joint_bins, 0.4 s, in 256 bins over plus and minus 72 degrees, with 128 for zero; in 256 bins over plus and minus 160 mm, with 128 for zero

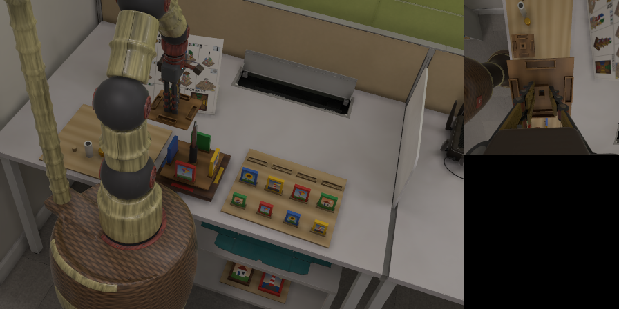R joints -26 -1 42 97 0 42 -81, 464 208 298, -1 -1 -100, 96 29 -1, 30. Torso joints 311. Base. Camera -556 -586 1454, 60 33 -73, 56 -82 9

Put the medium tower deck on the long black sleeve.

139 128 128 129 127 127 118 36 128 128 128 128
